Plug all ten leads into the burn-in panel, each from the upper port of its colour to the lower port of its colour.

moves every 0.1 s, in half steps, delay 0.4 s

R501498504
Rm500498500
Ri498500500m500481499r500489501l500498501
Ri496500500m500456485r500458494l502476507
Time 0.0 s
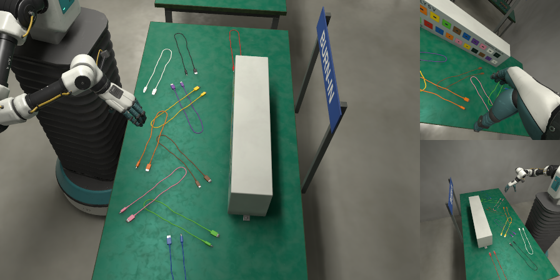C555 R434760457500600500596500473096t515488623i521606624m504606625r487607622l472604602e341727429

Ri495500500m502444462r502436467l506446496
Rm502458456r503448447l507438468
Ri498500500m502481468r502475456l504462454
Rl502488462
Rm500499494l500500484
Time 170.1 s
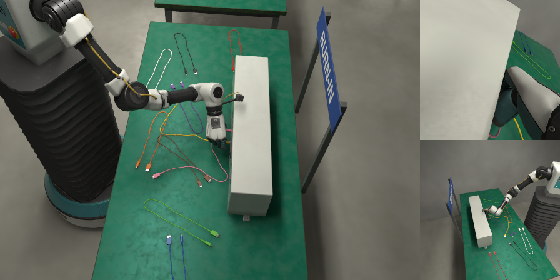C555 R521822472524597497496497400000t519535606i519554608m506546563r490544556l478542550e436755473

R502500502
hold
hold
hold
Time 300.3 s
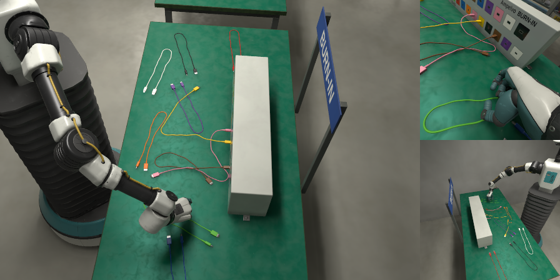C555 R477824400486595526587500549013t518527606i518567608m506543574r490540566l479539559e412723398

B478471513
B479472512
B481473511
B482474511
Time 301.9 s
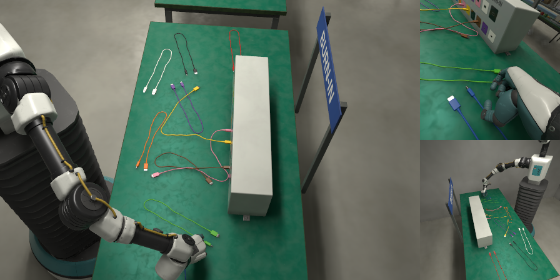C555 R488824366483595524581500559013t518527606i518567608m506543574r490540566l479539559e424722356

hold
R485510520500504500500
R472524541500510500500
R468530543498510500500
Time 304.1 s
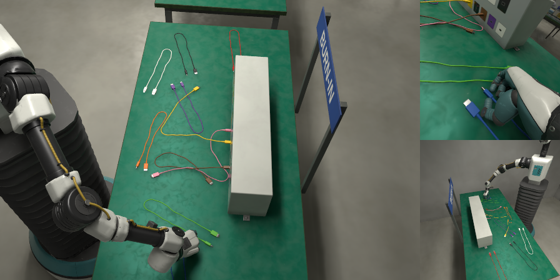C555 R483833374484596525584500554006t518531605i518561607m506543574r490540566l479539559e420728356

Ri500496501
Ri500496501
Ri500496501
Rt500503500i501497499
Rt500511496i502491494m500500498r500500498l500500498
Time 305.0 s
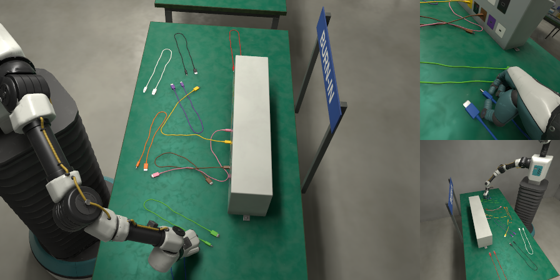C555 R483833375484596525584500554005t518529606i519554608m506543574r490540566l479539559e420728356

R522452501500508500500t501514492i503483489m500500497l500500498
R548456497500518500500t500510494i503487492m500500497r500500497l500500498
R578472493500528500500t500507495i502489493m500500497l500500498
R600486490500536500500m500500497r500501497l500501498
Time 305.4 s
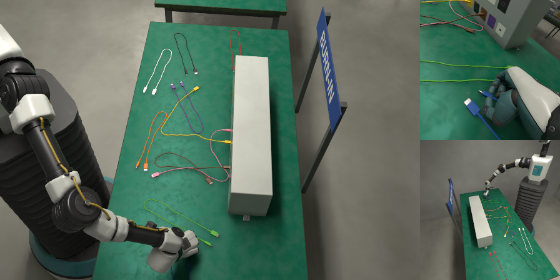C555 R483833374484595525584500554000t518534606i519554608m506543571r490540563l479539556e420726355

R602494491500538500500t500508495i503488492m500500497l500501498
R592496495498540500500t500510494i502486491
R575496501498540500500t501512493i503485489m500501498r499501499l500501499
R559496506498540500500t501514491i504483487r499501499
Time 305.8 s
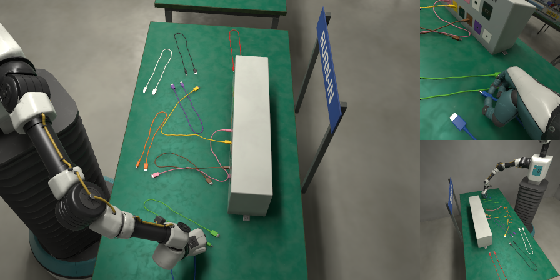C555 R490826373486595526589500546000t519534607i519554609m506543567r491540560l479540554e424721355

R546496510498542500500t501516490i504481486m500501499
R534494513498540498500t501518488i505480484r500501499
R525494517498538498500
R519494519498538498500r500501499
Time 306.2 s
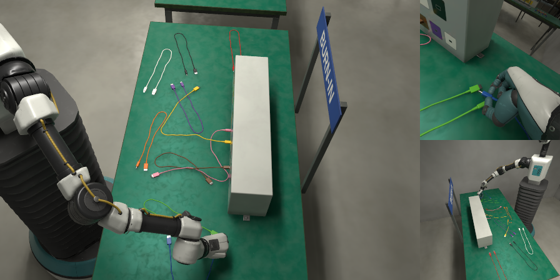C555 R510825371493595529598501521000t518534607i519554609m506543564r491541557l479541552e426732362

R513494522498538500500
R510494525498540500500
R505494523498540498500
R500494526500540498500t501513491i504484488m500501499r500501499l500501499
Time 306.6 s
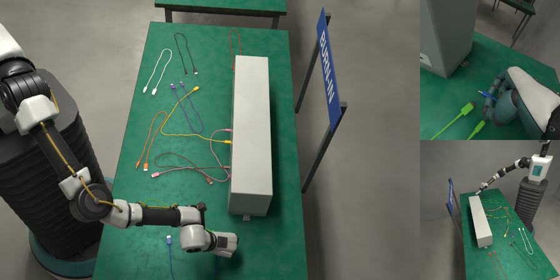C555 R520824373502596530600501491001t518534607i519554609m506545563r490542556l478541551e424739366

R496494527500540498500t500510493i503486490
R492492529500540500500t499507495i502489493
R486494530498540500500
R479494533498540500500
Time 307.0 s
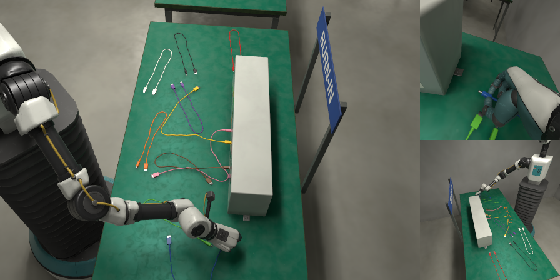C555 R523824377509596527594501465001t519534607i519554609m506545563r490543556l478541551e420746369

R471494537500538500500
R463494540500538500500t501508495i500488491m500500501l500499501
R453494541500538500500t502508495i500487491
R440494547500540500500t502507496i501488492
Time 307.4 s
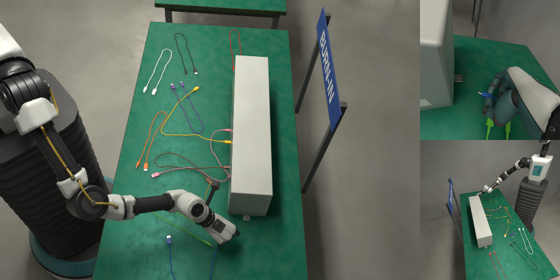C555 R522823383517596523580501440001t517534606i521554609m506546562r490543555l478542550e418750372

R423494552498538500500t502509494i502486490
R409496556498536500500t502512492i504484488
R405496556500536500500t501514491i504483487
R409496554500534502500t501516489i504481485r500500501
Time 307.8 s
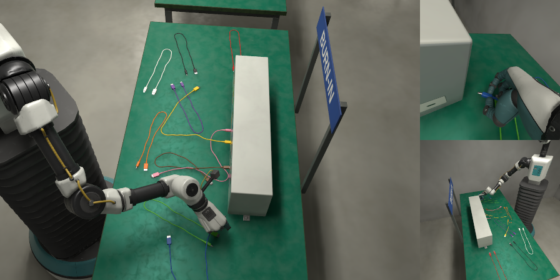C555 R515823390523596518561500421001t517534606i520554609m506546563r490543555l478542551e414756376

R427498543500526502500t502518488i505480484
R452498531500516502500
R476500516500508502500t501517489
Rt501513492i504484488m500500499r500500499l501501499
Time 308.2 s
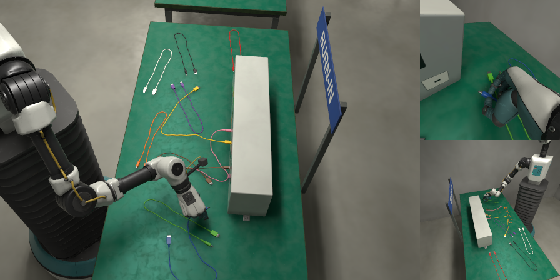C555 R498822400527596511538500407001t518534607i519554609m506546563r490543555l478542551e404764382

Rt500508495i503488492
Rt500507495i502489492
hold
hold
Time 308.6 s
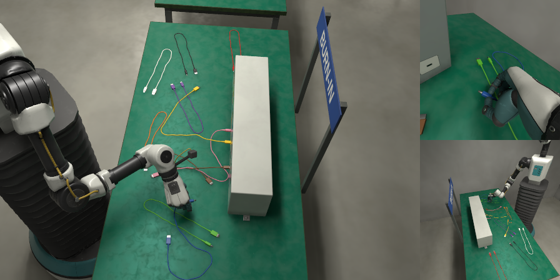C555 R488822406528596508525500403001t519534607i519554609m506546563r490543556l478541551e398768388

R500498502
hold
hold
R500498502
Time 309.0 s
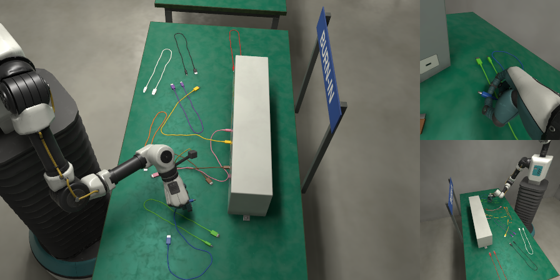C555 R487822406528596508525501403001t518534606i521554609m506546562r490543555l478542550e398768388

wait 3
B502502500
B507508500
B514515500
R499496508498500500500t502506496m500500501l500499501 B521523500
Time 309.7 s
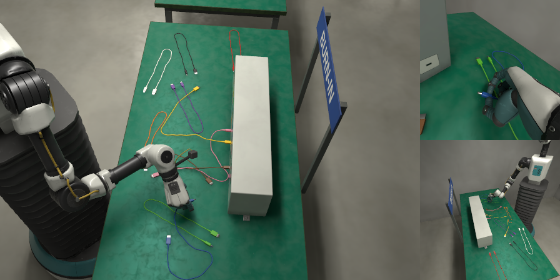C555 R488822406528596508525501403001t518534606i522554609m506546562r490543555l478542550e398768388

B528530500
R501498506 B533536500
B537540499
B541544499
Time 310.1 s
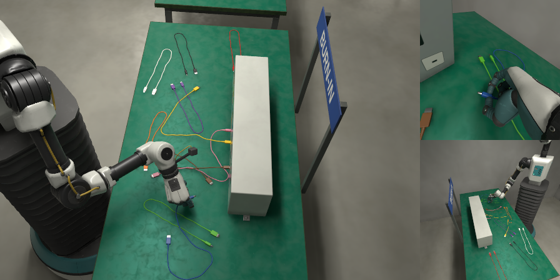C555 R488822411528596508525501403001t518534606i522554609m506546562r490543555l478542550e398769393

B544546500
B546549500
B547551500
B547551500
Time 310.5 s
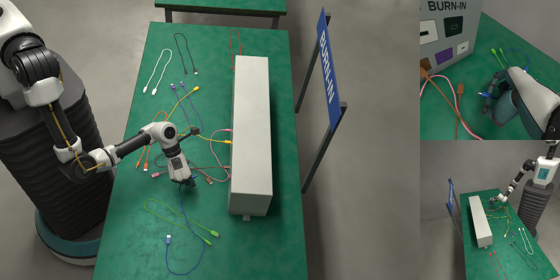C555 R489822431528596507525500403001t518534606i522554609m506546563r490543555l478541551e399769413

B546549500
B544547499
B540543499
B536539500
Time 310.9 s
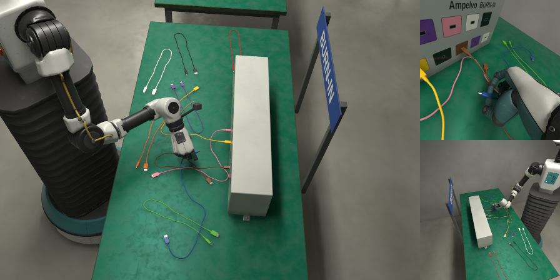C555 R490822463528596507524500403001t518534606i522554609m506546563r490543555l478541551e400769441

B532534500
B527529500
B520522500
Rt503506496i500489492 B514515500
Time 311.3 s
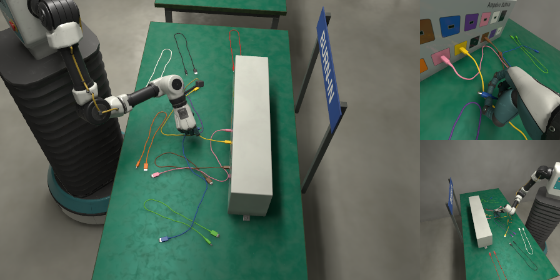C555 R492822490527596507524500403001t519534606i522554609m506546563r490543555l478541551e402768469

B507507500
hold
Ri502490494
hold
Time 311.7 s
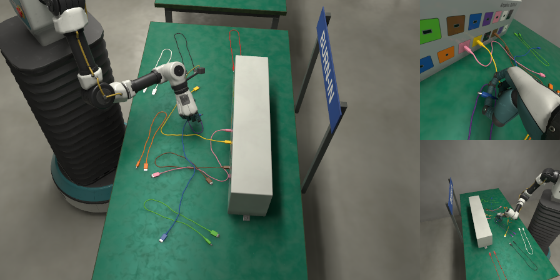C555 R493822506527596507524500403001t519534606i522554609m506546563r490543555l478541551e403768486

hold
Rt500507496i501489493
hold
hold
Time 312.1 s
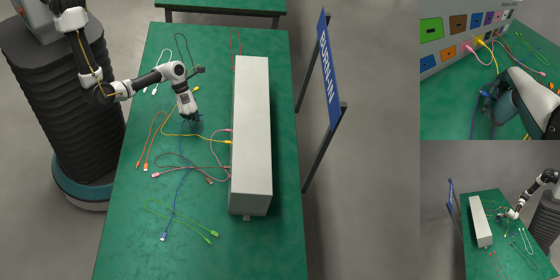C555 R493822506527596507524500403001t521533607i519554608m506546563r490543555l478541551e403768488

hold
hold
hold
R503496504500502500500
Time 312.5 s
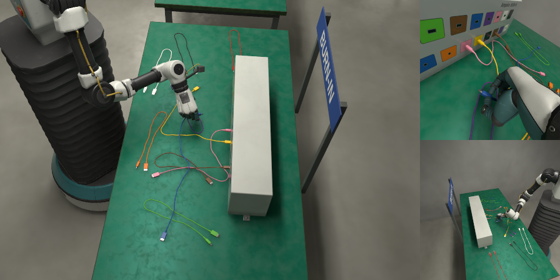C555 R492822507528596507524500403001t521533607i519554608m506546563r490543555l478541551e402769489

R520496513500510500500
R542498526500520500500
R566498539498530500500
R578498547498534500500
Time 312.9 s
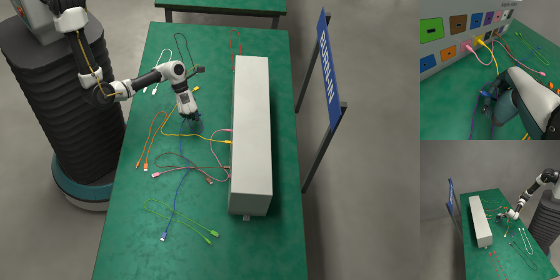C555 R492822506528596507524500403001t521533607i519554608m506546563r490543555l478541551e403768489

R569496542500530500500t499508495
R549496531500524500500t499510494i503487491
R524496515i503488492
R507494505t499507496i502490493
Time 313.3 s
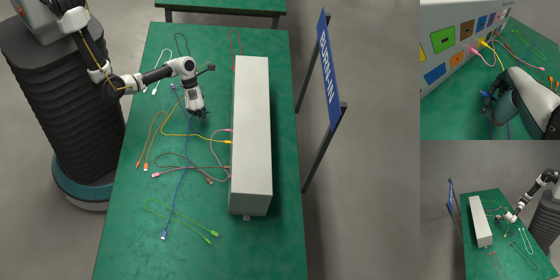C555 R502822511528596502509500400001t521533607i519554608m506546563r490543555l478541551e410770500

R496496499500500498500
Ri502489493
hold
hold
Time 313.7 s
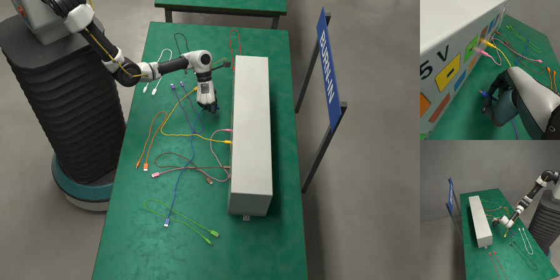C555 R511822517528596499495500400001t520534607i519554608m506546563r490543555l478541551e423768516

R506498497500500498500t501508495i502488492r499500500
R511500494499500496500t501510494i503486491
R515500492499500494500t501511493
R513500492499500494500
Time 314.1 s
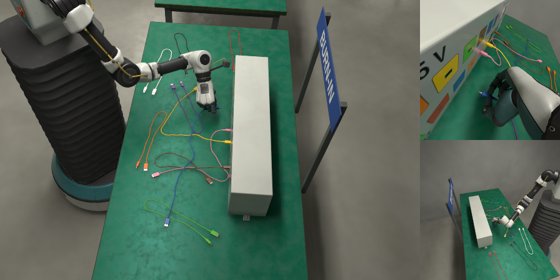C555 R511822516529596499495500400001t519534607i520554609m506546563r490543555l478541551e423768516

R507498495i503486490
hold
hold
R498496500
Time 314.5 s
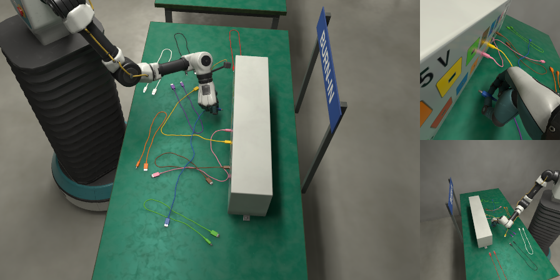C555 R514823515531595498495500400001t519534607i519554609m506546563r489543555l478541551e424768516

hold
hold
hold
R498496500
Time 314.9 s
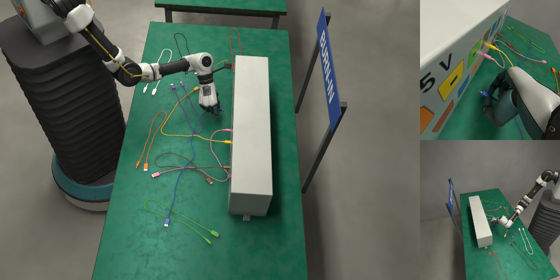C555 R515823514532595498495500400001t519534607i519554609m506546563r489543555l478541551e424768516

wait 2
R510496502
R523496503500502498500
R531498504
R529500504502502498500
R521498503
R512496502
R506494501
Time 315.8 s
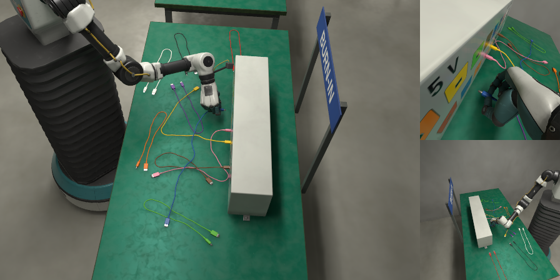C555 R517823515532595498495500400001t519534607i519554609m506546563r489543555l478541551e426767517

R504496499
R502496500
hold
Rt500514491i503484488
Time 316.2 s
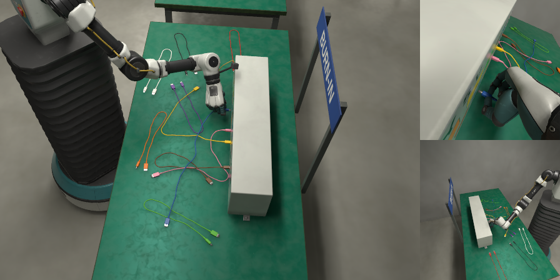C555 R522823515533594498494501400001t519534607i519554609m506546563r489543555l478541551e431764520

Rt501516490i504481486
Rt501519487i504479483
R498494502500500498500t502523484i506476479
R496492503499500496500t502525482i506475477
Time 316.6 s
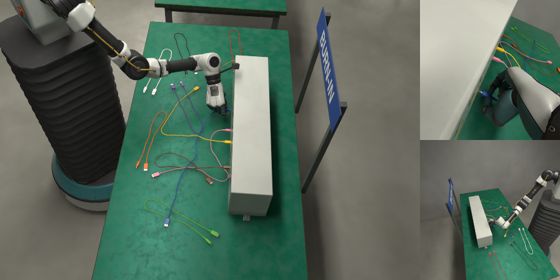C555 R522823515533594498494500400001t519534607i519554609m506546563r489543555l478541551e431764521

R496494503499500496500
R500496502t502521485i506477481m500500499l500501499
Rt501517488i505480484m500500498r500501499
Rt500513491i503483488r500501498l500501498
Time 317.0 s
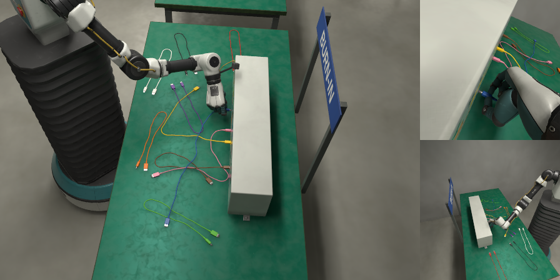C555 R523823515533594498494500400001t519534607i519554609m506546563r489543555l478541551e431764521

R502496500i504483488r500501499l501500499
R502496500t501516489i505481485m500500501l501500500
Rt501519487i505479483r500500501
Rt502522484i506476479l500500501
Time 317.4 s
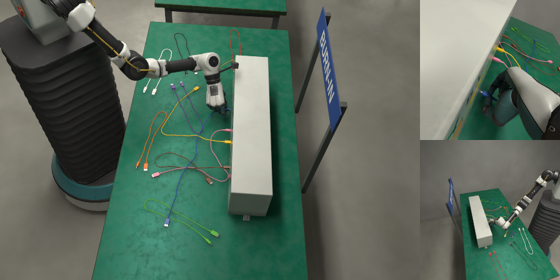C555 R523823515535594498494500400001t519534607i519554609m506546562r489543555l477542550e431764521

R496496501502500500500t503525481i507474476
R494500501
R494502499502502500500t502525481
R498504498t501521485i506477480
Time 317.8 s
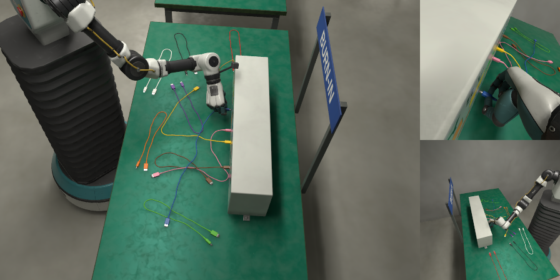C555 R523823515535594498494500400001t519534607i519554609m506546562r490544555l478542550e431764521

R502500498t501517488i505480484m500500499r500500499l501500499
R504498499t500513491i504483487m500500498
Rt499510493i503485490m500500499
Rt500513491i504483487m500500501
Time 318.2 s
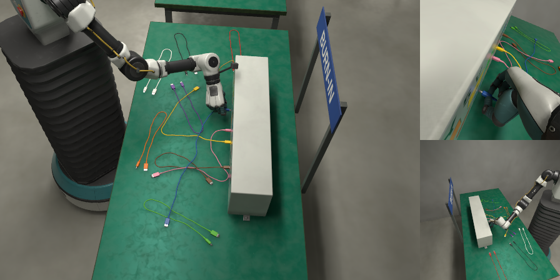C555 R522823515535594499494501400001t519534607i519554609m506546562r490544555l477542550e430764520

Rt500516489i504481485r500500501l500500501
Rt501519487i505479483
Rt502521485i506477480
Rt502522484i506476479
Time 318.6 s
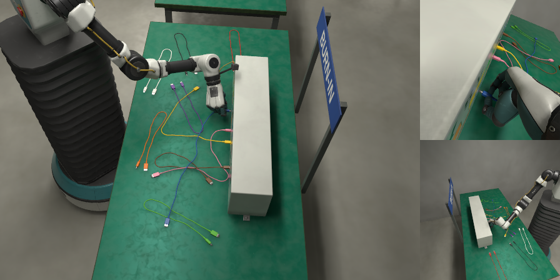C555 R523824515535594499493502400001t519534607i519554609m506546561r490544554l478542550e431764521

R498496502500500498500t503524482i507474476
R494496503501502492500
R492498501500504484500
R494502501498504474500t502521485i506476480
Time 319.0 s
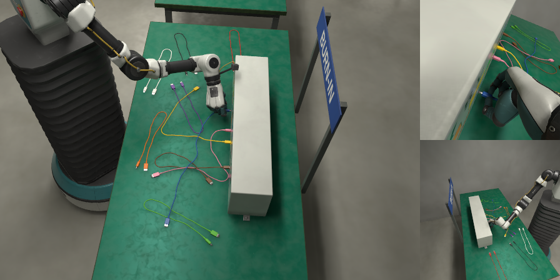C555 R523824515535594499493502400001t518534607i519554609m506546562r490544555l477542550e431764521

R498504502500504470500t501517488i505479484m500500499r500501499l500500499
R500506502500504470500t500513491i504483487m500500498r500501498
R502502502498502476500t499510492i503485489m500500499r500500499
R502500502l501500500
